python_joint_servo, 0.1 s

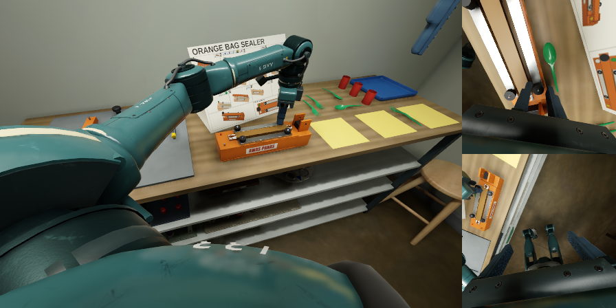R joints 149 14 -119 77 -34 97 -129, 411 -65 384, 0 0 -100, 0 -100 0, 110. L joints 85 21 -75 52 -101 97 141, 615 194 89, 0 0 -100, 93 37 0, 29. Torso joints 329. Base. Head 34 46. Camera 96 46 438, 57 39 -72, 57 -82 0
right.servo_j([2.593, 0.249, -2.070, 1.342, -0.598, 1.695, -2.249])
right.gripper.move(0.110)
left.servo_j([1.486, 0.370, -1.317, 0.905, -1.771, 1.692, 2.457])
left.gripper.move(0.029)
torso.move(0.329)
base.move(0.000, 0.000, 0.000)
head.move(0.601, 0.800)

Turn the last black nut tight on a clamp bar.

left.servo_j([1.482, 0.369, -1.307, 0.906, -1.780, 1.696, 2.718])
left.gripper.move(0.016)
